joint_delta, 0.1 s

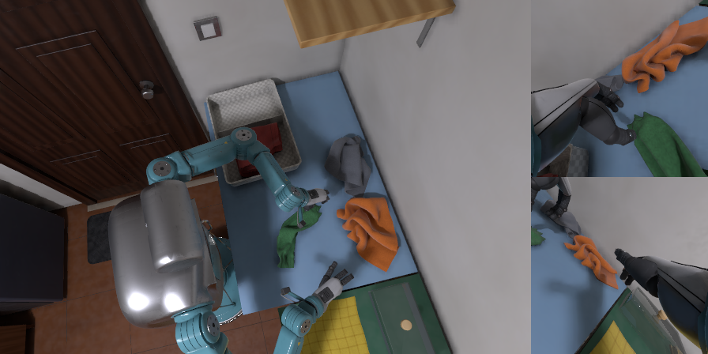R joints 31 59 -22 135 32 -62 40, 520 -242 903, 36 10 -93, 89 24 38, 0, tips 64 96 80, 23 81 105, 5 85 111. L joints 85 17 -76 100 38 -99 83, 565 43 878, 0 0 -100, -98 -17 1, 50, tips 15 -14 124, 21 -79 125, 4 -80 126. Torso joints 209. Base. Camera 358 -256 2044, 5 37 -93, 95 -32 -7

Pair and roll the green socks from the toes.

Ri500500500m500500500 L497498497501496499505501t500500500i500500500m500500500 B500500500
